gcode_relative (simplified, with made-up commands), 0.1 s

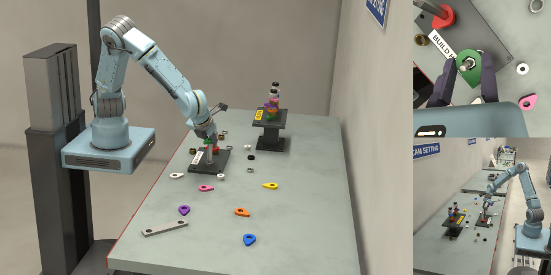R 504 -147 118, 28 50 -82, 87 -48 1, 34. Base. Camera 790 -1773 783, -17 91 -37, 98 20 2

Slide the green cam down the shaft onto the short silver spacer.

G91 G1 X0.0 Y-0.1 Z-2.0 A0.0 B0.0 C0.0 S24.4
